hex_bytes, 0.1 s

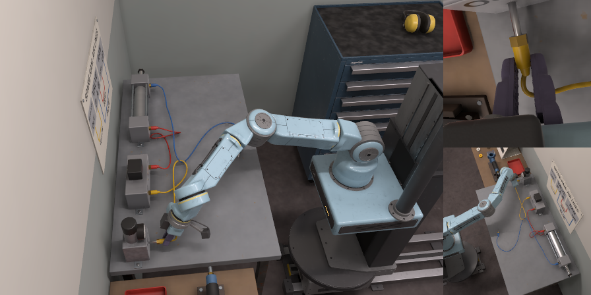R -142 1090 629, -41 89 -21, -12 18 98, 12. Camera 1143, 1 73 68, 100 -2 0

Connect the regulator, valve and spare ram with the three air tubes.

8097FF801800800800FE4
